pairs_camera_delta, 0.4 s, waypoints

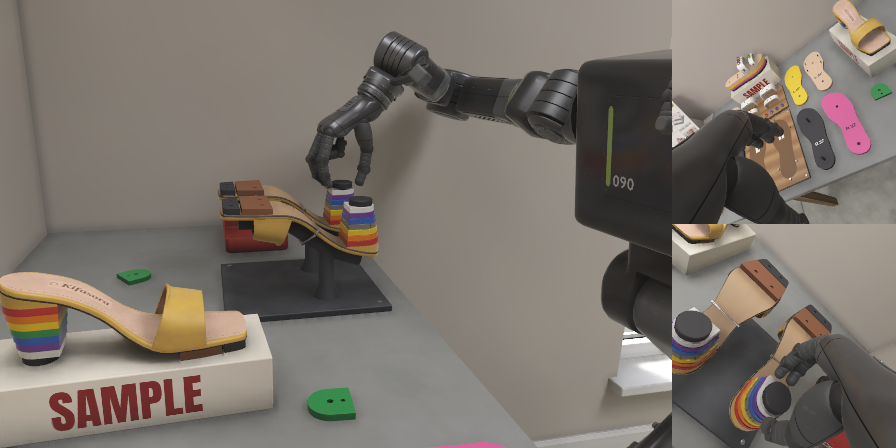R 11 -76 941, -3 96 26, -93 7 -36, 43, tips 15 17 125, 24 76 125, 6 76 125, -10 40 64, -21 39 58. L 272 -73 377, -1 96 27, 94 -8 32, 96, tips 15 12 123, 21 -106 124, 4 -106 125, -13 -107 122, -28 -104 102. Base. Camera 343, 1 -96 -27

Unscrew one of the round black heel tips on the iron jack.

R: position x=+0 y=+0 z=-1 rotation rx=-0.5 ry=+47.3 rz=+13.2 grip=-9 thumb thumb_x=+0 thumb_y=+5 thumb_z=+0 index index_x=+0 index_y=-5 index_z=+0 middle middle_x=+0 middle_y=-4 middle_z=+0 ring ring_x=+0 ring_y=+0 ring_z=+2 little little_x=+0 little_y=+0 little_z=+2 | L: position x=+1 y=+0 z=+0 | base forward=+0 left=+0 turn_left=+0.0
